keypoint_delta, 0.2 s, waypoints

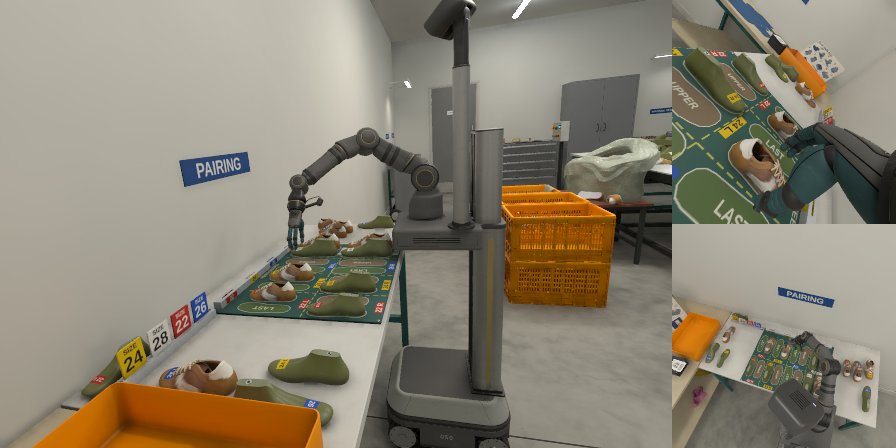R -164 345 1142, 1 100 0, -26 0 -97, 61, tips 13 2 104, 18 76 106, 3 76 105. Base. Camera 464, -2 24 97, 100 9 0

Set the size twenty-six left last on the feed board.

R537491560502501505500501496t500499500i500500500m500500500 B500500500
